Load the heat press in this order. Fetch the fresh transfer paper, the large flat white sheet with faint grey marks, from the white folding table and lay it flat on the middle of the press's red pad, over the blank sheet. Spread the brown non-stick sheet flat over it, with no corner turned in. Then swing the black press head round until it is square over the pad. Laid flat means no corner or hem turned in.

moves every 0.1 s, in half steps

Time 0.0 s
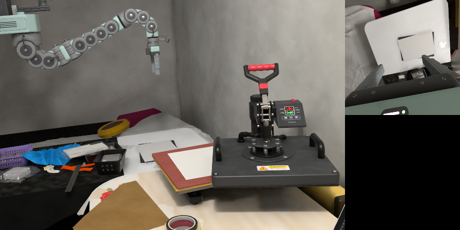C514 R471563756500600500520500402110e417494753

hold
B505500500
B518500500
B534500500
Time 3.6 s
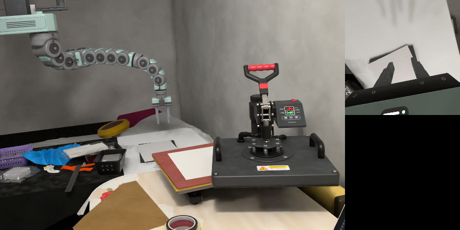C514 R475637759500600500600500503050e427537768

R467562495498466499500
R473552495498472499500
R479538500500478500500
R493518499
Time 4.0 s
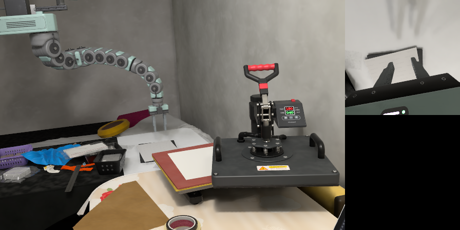C514 R469648758500600500597500525050e426541767

hold
hold
hold
R490510499
R479522497e501500490
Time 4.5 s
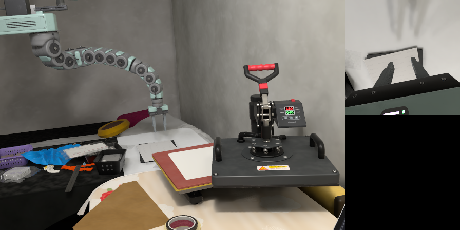C514 R469649758500600500597500525050e425541767

R466534494e499494480
R464540493e501494472
R460542497e497504476
R466538497
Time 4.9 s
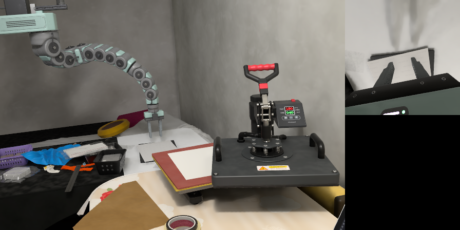C514 R461657757500600500597500525050e425541762

R474534496
R484528497
R496524499
R499520502
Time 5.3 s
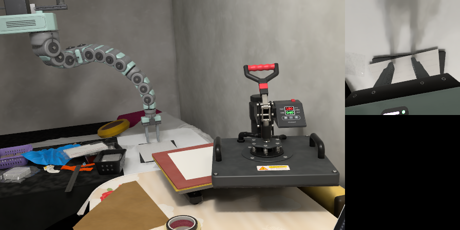C514 R457664756500600500597500525050e425545761

R498514499
R499510502
hold
hold
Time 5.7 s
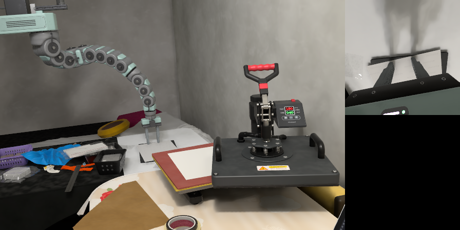C514 R457666756500600500597500525050e426546761

R499504502
R500506500
R500508500
R497510500
R497510500
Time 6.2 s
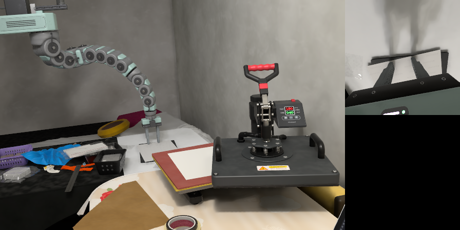C514 R458666756500600500597500525050e426547761

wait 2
R497508500
R497506500500498500490
R497506500500498500490
R497506500500500500490
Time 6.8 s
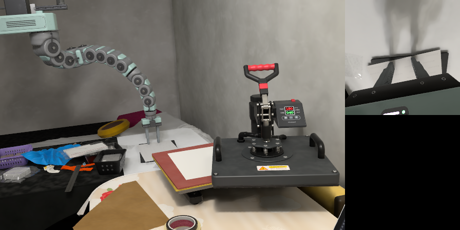C514 R458666756500600500597500526045e426547761

hold
R496506499500500500490
R496506499500500500490
R496506499500500500490
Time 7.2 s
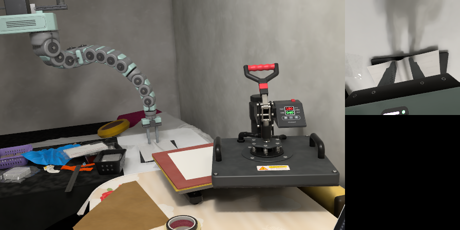C514 R458666756500600500597500526033e426547761

R497506500500500500490
R497506500500500500490
R497506500502500501490
R496506499502500501490
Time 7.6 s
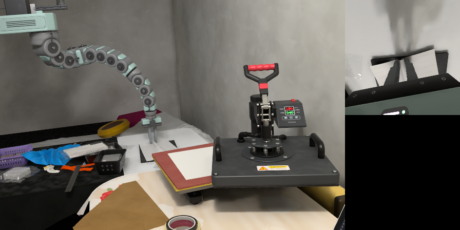C514 R458666756500600500597500526014e426546761

R496506499500500500491
R494506500500500500493
R496506502500500500494
hold
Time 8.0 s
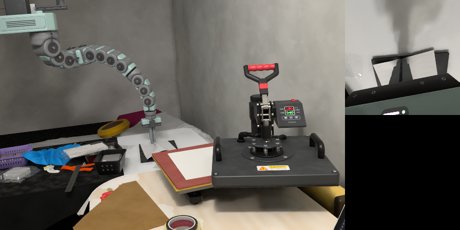C514 R457666756500600500597500526003e426546761

hold
hold
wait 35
R497504500
R497492500
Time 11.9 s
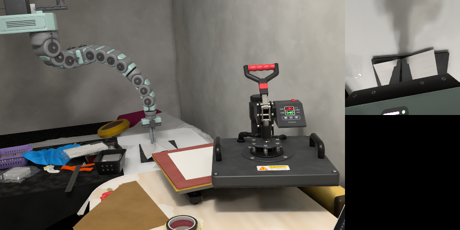C514 R458666756500600500597500526002e426546761

R499478502
R507458504
R516442503e500456494
R533428505
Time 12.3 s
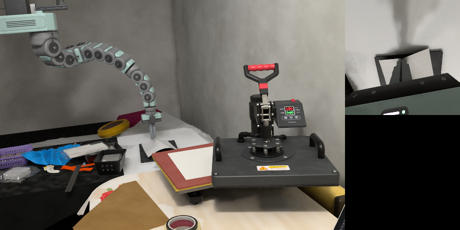C514 R459658757500600500597500526002e424540760

R549418508
R556414512
R560410510
R560408510e520460523
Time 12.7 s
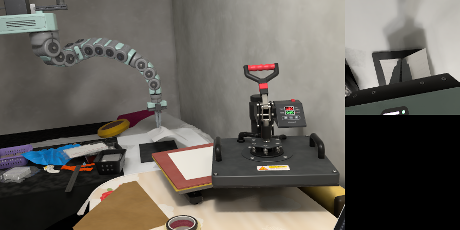C514 R468642758501600500597499526002e428529762

R557408510e511482536
R556406512e510492538
R553410515e517486526
R544426514499498502500e522494517
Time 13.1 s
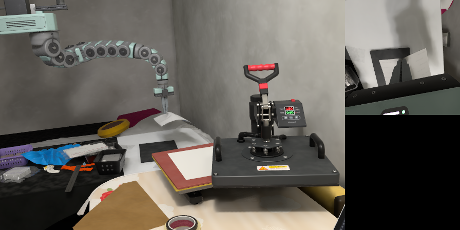C514 R481620761501600500597499525002e430525768

R532444509e518508510
R516474506e508510507
R506494502e506508500
hold
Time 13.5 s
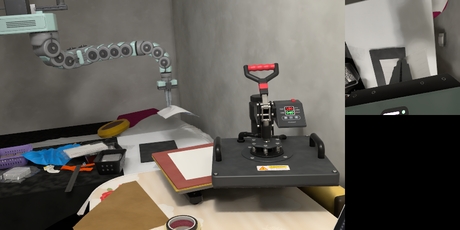C514 R485613762500600500597500526002e432526770

hold
hold
hold
B500499500
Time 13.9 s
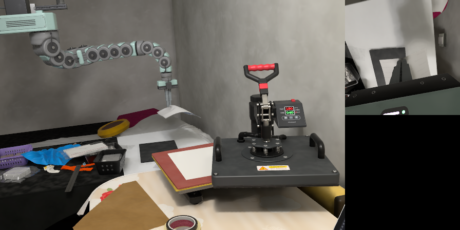C514 R485613762500600500597500526002e432526770

B499493500
B498482500
B498470500
B497460500
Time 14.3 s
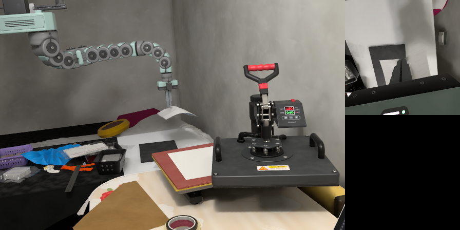C514 R486613755500600500597500526002e433526763

B496451500
B495444500
B495439500
B495436501
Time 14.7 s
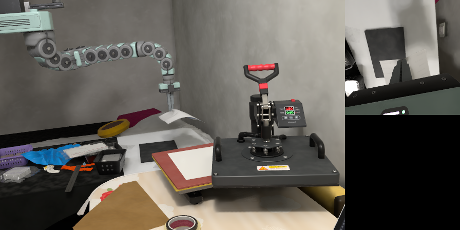C514 R489613731500600500597500526002e436526739

B495436501
B495438500
B496443500
B496450500
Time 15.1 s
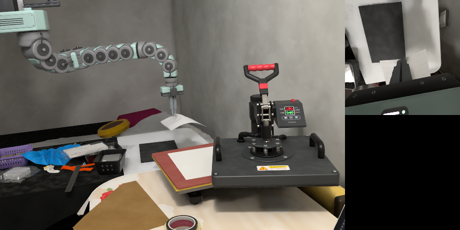C514 R493613704500600500597500526002e440526712

B496458500
B497468500
B499479500
B500491500
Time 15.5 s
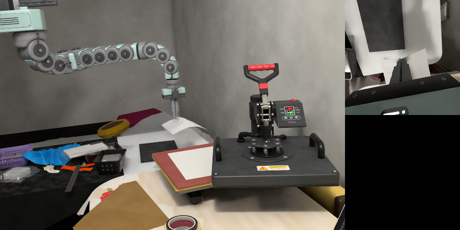C514 R495613689500600500597500526002e442526697

hold
hold
hold
hold
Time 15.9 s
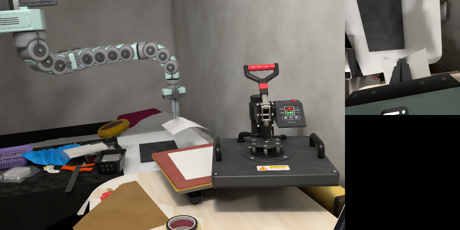C514 R495613689500600500596500526002e442526697

hold
hold
R506504481
R510510461
R514522441
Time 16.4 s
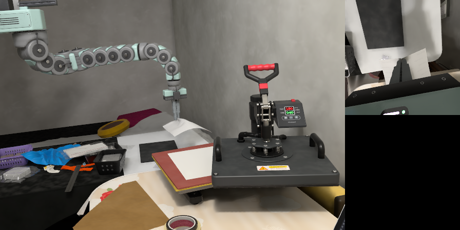C514 R496614684500600499596500526002e443527694

R515534437
R517544435
R516548439
R514542454501500498500
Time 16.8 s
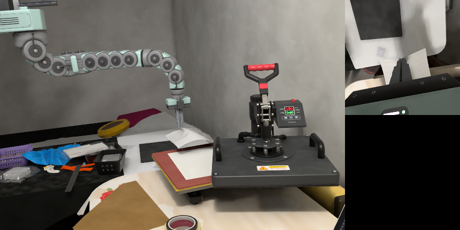C514 R499624671499600499596501526002e448533683

R510532467
R506518484
hold
R502498501
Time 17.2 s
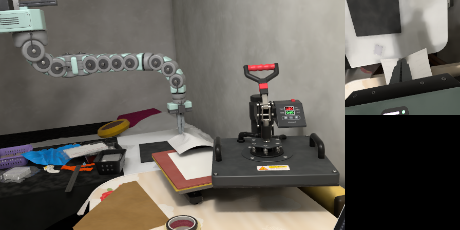C514 R500627668500600500596500526002e449537678

hold
hold
hold
hold
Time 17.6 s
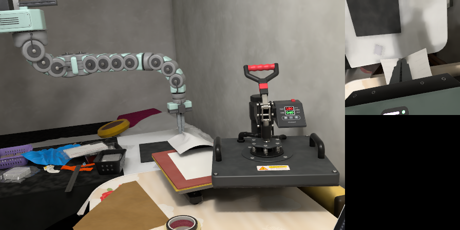C514 R501627668500600500596500526002e449537678

B501492500
B501478500
B502464500
B503452500
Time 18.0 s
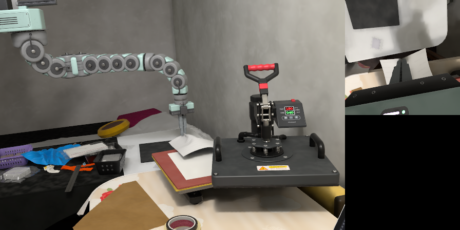C514 R503627657500600500596500526002e451537670

B503445500
B503441500
B504441500
R500500500 B504445500
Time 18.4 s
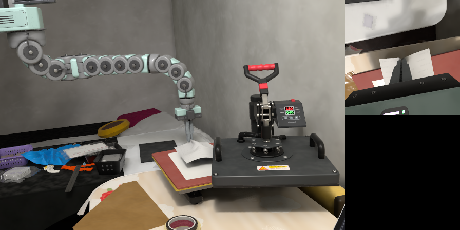C514 R510627632500600500596500526002e458537646

B503454500
B502465500
B501479500
B500492500
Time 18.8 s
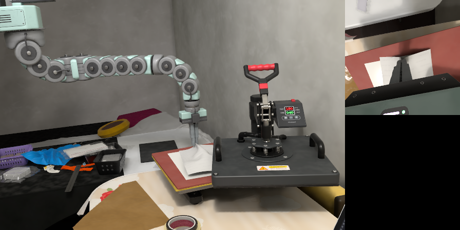C514 R514627618500600500596500526002e462536630

hold
hold
hold
hold
hold
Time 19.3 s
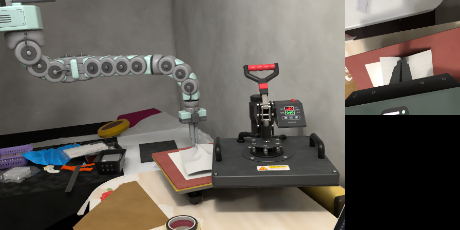C514 R514627619500600500596500526002e462536630

R500510500
R502520501
R500526500
R502524501501500498500
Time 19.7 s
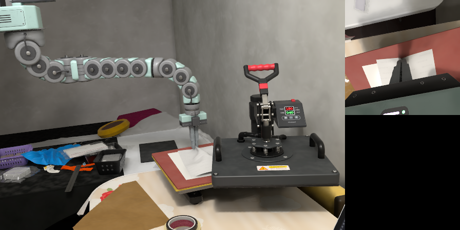C514 R514630619500600500596500526002e462539629

R500518503
R500512500
R500506500
hold
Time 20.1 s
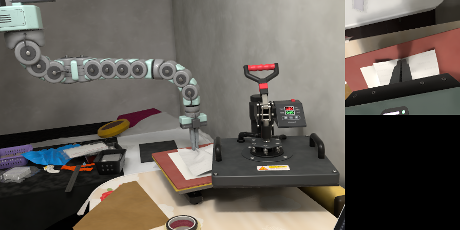C514 R514632619500600500596500526002e462540629

hold
R498506499500500500540
R498506499500500500540
R498506499500500500540
R498506499500500500540
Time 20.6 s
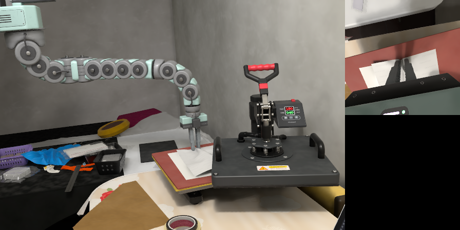C514 R515632620501600500596499526018e462541629

R496506499500500500540
R494506498500500500535
hold
hold
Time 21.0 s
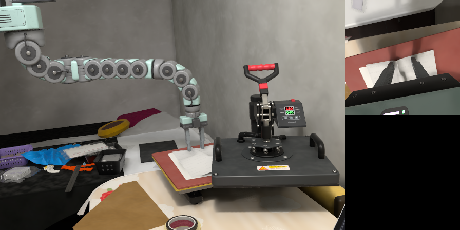C514 R515632619501600500596499527054e462541629

hold
hold
hold
hold
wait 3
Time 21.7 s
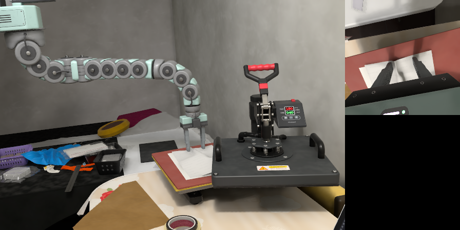C514 R515632619501600500596499527057e462541629

R494494500
R494480500500502500500
R497460500500506500500
R500446500500512500500
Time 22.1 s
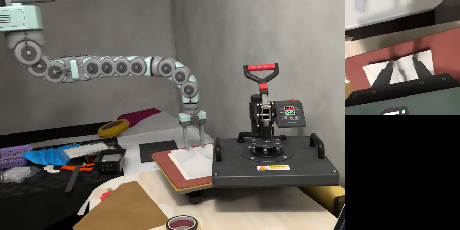C514 R514628619501600500597499525058e462537630

R496444499500520500500
R494446498499526502500
R494446498500532503500
R494448498500532503500
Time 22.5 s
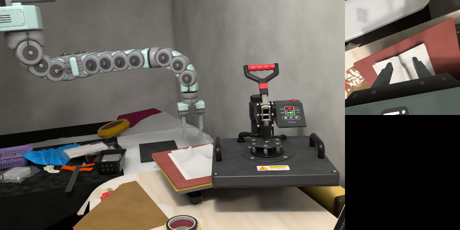C514 R513616619501600500600499507058e460529631

R493458499500526503500
R496470502500518500500
R498484499500510500500
hold
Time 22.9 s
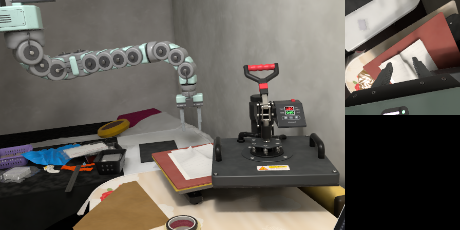C514 R512609619501600500600499492058e459526632

hold
hold
hold
hold
B498498500
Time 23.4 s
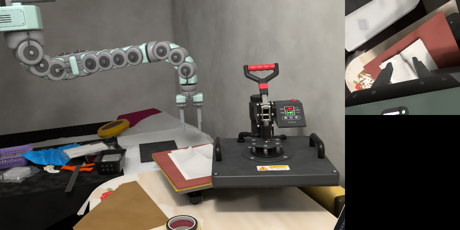C514 R512610619500600500600500492058e459526632

B494492500
R498500499 B487483500
B480474500
B474466500
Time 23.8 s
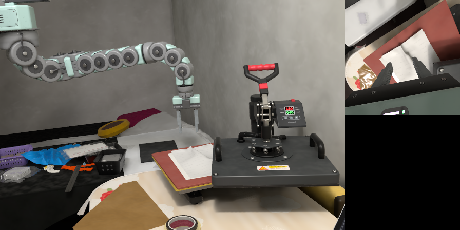C514 R507609609500600500600500492058e455526625

B469459500
B465453500
B463450500
B461448500
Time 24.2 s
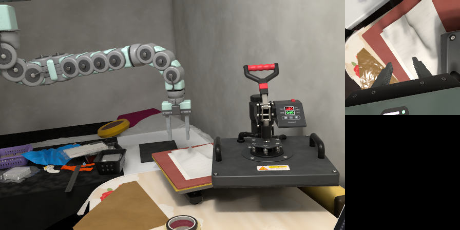C514 R496609585500600500600500492058e445526602

B461448500
B462449500
B464453499
B467457499
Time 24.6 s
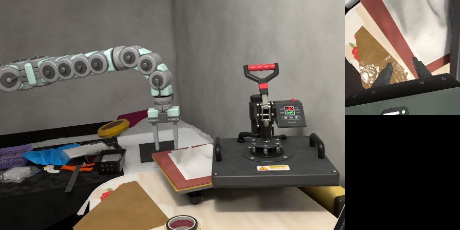C514 R484609560500600500600500492058e433526576

B472463500
B478470500
B484479500
B491488500
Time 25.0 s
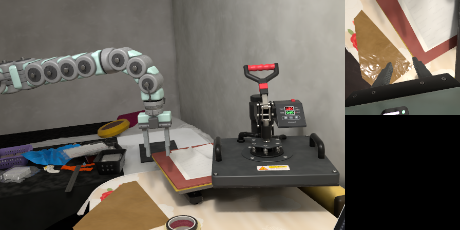C514 R478610547500600500600500492058e426526561

hold
hold
hold
hold
hold
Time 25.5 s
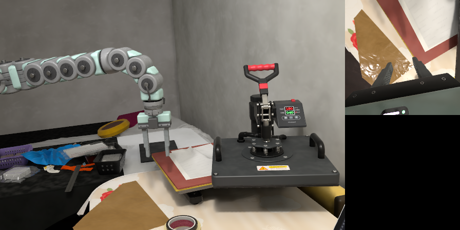C514 R478609547500600500600500492058e425526560

hold
R498504506500508500492
R494508510500516500500
R491514516500524500500
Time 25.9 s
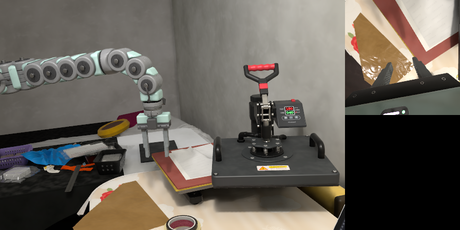C514 R477611548500600500599500484058e425526561

R490516518500532500500
R489518522500536500500
R489518522500536500500
R489520519500536500500
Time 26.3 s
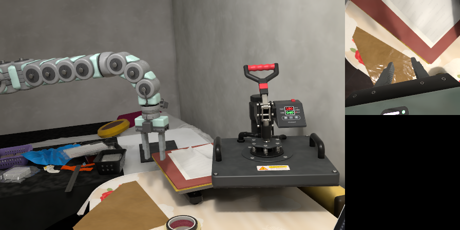C514 R474615552500600500591500459050e423528565

R489520522500536500500
R487520524500536500500
R489518522500538500500
R489518522499538502500
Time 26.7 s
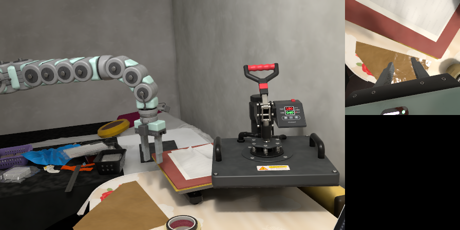C514 R472619557500600500577500436050e420530568

R487520524499536502500
R484526521500536500500
R483534517500536500500
R482548508500536500500
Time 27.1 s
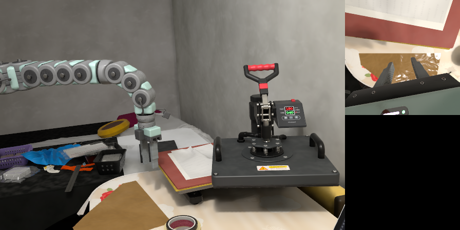C514 R469624561499600500560500420050e418533572

R483558501500534500500
R481558497500528500500
R484546497500520500500
R493526499500510497500
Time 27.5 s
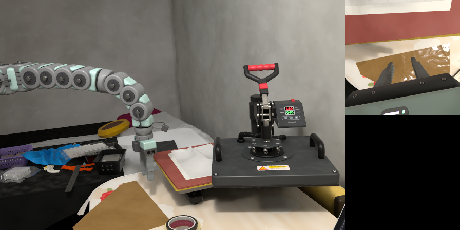C514 R465636561499600500541500409050e417539572

R498508499
R500500500500500500500
hold
hold
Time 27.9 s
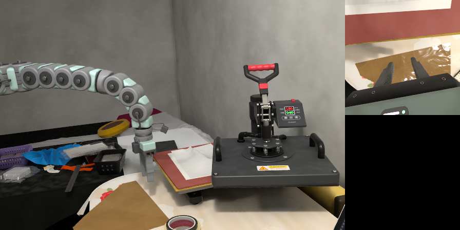C514 R465636561500600500540500408050e417539572

R498514499
R498528499
R496544499
R494556498
